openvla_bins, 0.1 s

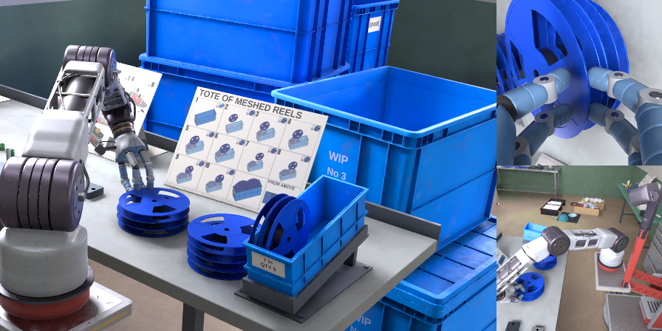R -279 58 1912, 33 90 -30, -44 43 79, 12, tips 18 -14 146, 18 14 147, -18 14 147, -18 -14 146. Base. Camera 802, 8 -94 -35

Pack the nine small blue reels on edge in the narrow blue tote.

128 127 128 128 128 128 7 128 129 128 128 126 128 128 127 128 128 129 128 128 128 128
